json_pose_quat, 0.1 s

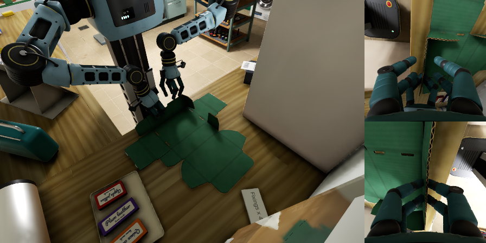R 366 -112 46, 22 20 -95, -97 -8 -24, 0, tips 19 -7 127, 19 5 127, -19 5 127, -19 -7 127. L 349 -14 99, 24 -16 -96, 96 15 22, 33, tips 19 24 131, 19 -24 131, -19 -24 131, -19 24 131. Base. Camera 902 -349 656, -54 36 -76, 62 78 -6
{"right": {"position": [0.366, -0.112, 0.046], "rotation": [0.149, -0.734, 0.662, -0.015], "gripper": 0.000, "thumb": [0.019, -0.007, 0.127], "index": [0.019, 0.005, 0.127], "middle": [-0.019, 0.005, 0.127], "ring": [-0.019, -0.007, 0.127]}, "left": {"position": [0.349, -0.014, 0.099], "rotation": [0.145, 0.653, 0.743, 0.019], "gripper": 0.033, "thumb": [0.019, 0.024, 0.131], "index": [0.019, -0.024, 0.131], "middle": [-0.019, -0.024, 0.131], "ring": [-0.019, 0.024, 0.131]}, "base": [0.000, 0.000, 0.000]}

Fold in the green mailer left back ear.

{"right": {"position": [0.367, -0.112, 0.043], "rotation": [0.148, -0.736, 0.660, -0.013], "thumb": [0.019, 0.010, 0.118], "index": [0.019, -0.027, 0.102], "middle": [-0.019, -0.027, 0.101], "ring": [-0.019, 0.027, 0.099]}, "left": {"position": [0.347, -0.016, 0.084], "rotation": [0.149, 0.691, 0.707, 0.033], "gripper": 0.017, "thumb": [0.019, 0.018, 0.130], "index": [0.019, -0.018, 0.130], "middle": [-0.019, -0.018, 0.129], "ring": [-0.019, 0.017, 0.129]}}
